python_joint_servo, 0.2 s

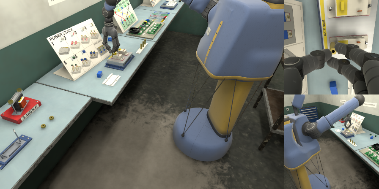R joints 117 26 -117 95 -73 23 10, 816 -127 927, -1 0 -100, -84 55 1, 0, tips 0 -11 176, 15 15 178, -15 1 174. Torso joints 560. Base. Camera 752 1184 1579, -10 -77 -63, -99 11 3
arm.servo_j([2.036, 0.455, -2.048, 1.657, -1.275, 0.393, 0.166])
arm.gripper.move(0.000)
arm.move_thumb(0.000, -0.011, 0.176)
arm.move_index(0.015, 0.015, 0.178)
arm.move_middle(-0.015, 0.001, 0.174)
torso.move(0.560)
base.move(0.000, 0.000, 0.000)

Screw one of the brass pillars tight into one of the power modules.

arm.servo_j([2.007, 0.466, -2.003, 1.648, -1.321, 0.368, 0.602])
arm.move_thumb(0.000, 0.005, 0.168)
arm.move_index(0.015, -0.002, 0.172)
arm.move_middle(-0.015, -0.003, 0.172)
